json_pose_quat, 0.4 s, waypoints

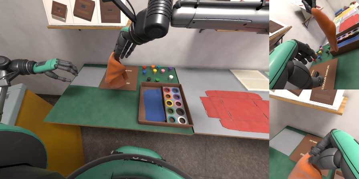R 448 136 367, -3 56 -83, 98 17 8, 0, tips 13 41 125, 20 50 126, 3 49 125, -12 47 121, -28 49 110. L 415 391 239, 23 -52 -83, -33 75 -56, 45, tips 15 -17 124, 21 -77 126, 4 -77 126, -13 -77 122, -28 -79 110. Base. Head 8 46. Camera 120 11 561, 62 10 -78, 14 -99 -1
{"right": {"position": [0.448, 0.136, 0.367], "rotation": [0.197, -0.606, -0.740, -0.216], "gripper": 0.000, "thumb": [0.013, 0.041, 0.125], "index": [0.020, 0.050, 0.126], "middle": [0.003, 0.049, 0.125], "ring": [-0.012, 0.047, 0.121], "little": [-0.028, 0.049, 0.110]}, "left": {"position": [0.415, 0.391, 0.239], "rotation": [0.061, -0.198, 0.935, -0.289], "gripper": 0.045, "thumb": [0.015, -0.017, 0.124], "index": [0.021, -0.077, 0.126], "middle": [0.004, -0.077, 0.126], "ring": [-0.013, -0.077, 0.122], "little": [-0.028, -0.079, 0.110]}, "base": [0.000, 0.000, 0.000], "head": [0.140, 0.803]}

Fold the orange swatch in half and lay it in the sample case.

{"right": {"thumb": [0.017, 0.063, 0.117], "index": [0.019, 0.037, 0.120], "middle": [0.004, 0.045, 0.123]}, "left": {"position": [0.414, 0.390, 0.240], "thumb": [0.015, -0.018, 0.124]}, "head": [0.141, 0.803]}
